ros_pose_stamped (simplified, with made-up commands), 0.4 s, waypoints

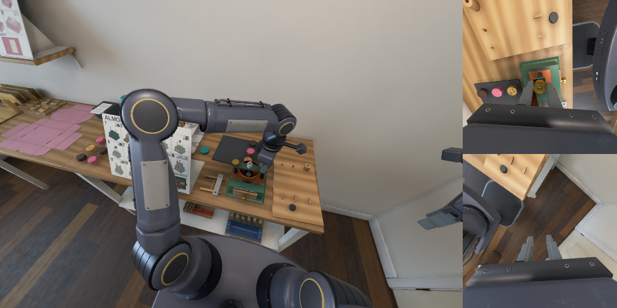R 272 -409 281, 0 0 -100, 64 -77 0, 26. L 414 -24 171, 0 1 -100, -97 25 0, 26. Base. Camera 46 17 658, 63 16 -76, 24 -97 0
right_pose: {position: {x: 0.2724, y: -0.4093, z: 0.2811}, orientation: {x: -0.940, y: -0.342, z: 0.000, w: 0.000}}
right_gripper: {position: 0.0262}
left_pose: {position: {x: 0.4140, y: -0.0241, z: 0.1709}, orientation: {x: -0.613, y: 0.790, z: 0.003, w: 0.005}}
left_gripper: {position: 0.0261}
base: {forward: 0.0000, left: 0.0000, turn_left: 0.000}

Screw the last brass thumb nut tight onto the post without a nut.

right_pose: {position: {x: 0.2726, y: -0.4092, z: 0.2812}, orientation: {x: -0.940, y: -0.342, z: 0.000, w: 0.000}}
left_pose: {position: {x: 0.4142, y: -0.0222, z: 0.1692}, orientation: {x: -0.180, y: 0.984, z: 0.001, w: 0.006}}
left_gripper: {position: 0.0001}
